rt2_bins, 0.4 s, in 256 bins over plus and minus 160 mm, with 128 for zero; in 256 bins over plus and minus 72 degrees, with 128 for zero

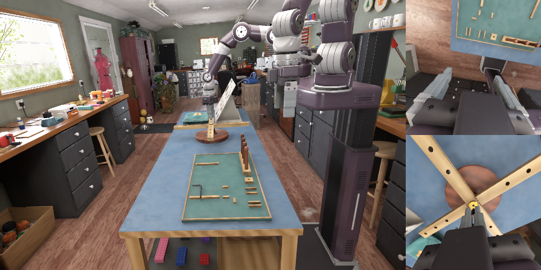R 523 -218 136, 0 -1 -100, 40 92 -1, 8. L 281 390 313, 0 0 -100, 0 -100 0, 94. Base. Camera 466 1060 484, 8 -94 -34, -100 -6 -7

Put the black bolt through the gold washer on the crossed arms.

0 128 126 128 128 128 128 255 128 126 129 128 128 128 0 128 128 128
